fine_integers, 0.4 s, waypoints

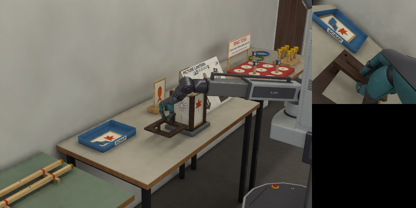R 545 569 919, 0 0 -100, 100 4 0, 11, tips 15 34 122, 23 61 122, 7 60 123, -8 29 68, -16 30 59. Base. Camera -652 2136 1820, 58 -72 -38, -78 -63 0
54537,56946,91870,-21769,-22615,0,1112,1548,3424,12157,2324,6060,12244,691,6011,12266,-766,2878,6781,-1624,3015,5893,0,0,0

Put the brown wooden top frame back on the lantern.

54556,56891,102139,-21768,-22630,18,0,1723,4984,11495,2218,5319,12053,550,5027,11821,-815,2874,6383,-1671,3122,5706,3,-69,0
